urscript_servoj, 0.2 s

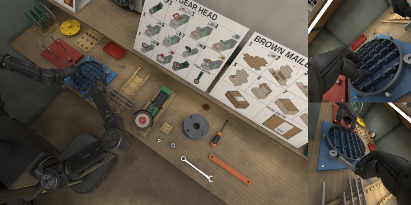R joints 113 31 -116 107 86 -37 32, 516 -11 95, 1 3 -100, 66 75 3, 0, tips 12 34 104, 20 45 106, 5 45 105, -9 36 47, -18 35 42. L joints 115 54 -121 130 43 -65 91, 504 173 80, 18 0 -98, -98 1 -18, 15, tips 13 -26 104, 20 -53 105, 5 -53 105, -8 -34 54, -19 -34 49. Torso joints 612. Base. Camera 346 -504 1013, 29 18 -94, 57 -82 2
servoj([1.9809, 0.5467, -2.0217, 1.8656, 1.5025, -0.6411, 0.5557]) # right
rq_move(255) # right
set_thumb([0.012, 0.034, 0.104]) # right
set_index([0.020, 0.045, 0.106]) # right
set_middle([0.005, 0.045, 0.105]) # right
set_ring([-0.009, 0.036, 0.047]) # right
set_little([-0.018, 0.035, 0.042]) # right
servoj([2.0002, 0.9400, -2.1146, 2.2749, 0.7566, -1.1293, 1.5877]) # left
rq_move(209) # left
set_thumb([0.013, -0.026, 0.104]) # left
set_index([0.020, -0.053, 0.105]) # left
set_middle([0.005, -0.053, 0.105]) # left
set_ring([-0.008, -0.034, 0.054]) # left
set_little([-0.019, -0.034, 0.049]) # left
set_torso([0.612])
set_base([0.000, 0.000, 0.0000])

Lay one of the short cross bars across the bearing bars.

servoj([1.8867, 0.4907, -1.9064, 1.7049, 1.7742, -0.6659, 0.0879]) # right
set_thumb([0.018, 0.070, 0.081]) # right
set_index([0.015, 0.023, 0.094]) # right
set_middle([0.004, 0.028, 0.094]) # right
servoj([2.0787, 1.0656, -2.1443, 2.2788, 0.8209, -1.0745, 1.4503]) # left
set_index([0.020, -0.054, 0.105]) # left
set_middle([0.005, -0.054, 0.105]) # left
set_ring([-0.009, -0.034, 0.055]) # left
set_little([-0.018, -0.034, 0.049]) # left
set_base([0.000, 0.000, -0.0003])
